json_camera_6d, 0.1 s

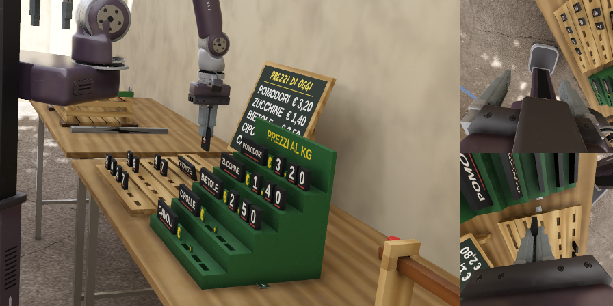R -61 -56 1638, -9 97 24, -92 1 -39, 9. L -505 -365 1801, -9 97 22, 92 17 -34, 94. Base. Camera 545, 9 -97 -22
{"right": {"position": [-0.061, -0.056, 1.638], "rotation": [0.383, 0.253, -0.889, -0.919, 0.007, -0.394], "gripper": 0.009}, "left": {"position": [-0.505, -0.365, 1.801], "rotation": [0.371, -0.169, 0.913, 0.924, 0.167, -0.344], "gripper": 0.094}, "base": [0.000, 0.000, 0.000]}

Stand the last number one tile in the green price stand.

{"right": {"position": [-0.047, -0.043, 1.585], "rotation": [0.384, 0.241, -0.891, -0.919, 0.007, -0.394], "gripper": 0.000}, "left": {"position": [-0.505, -0.365, 1.801], "rotation": [0.371, -0.170, 0.913, 0.924, 0.169, -0.344], "gripper": 0.094}, "base": [0.000, 0.000, 0.000]}
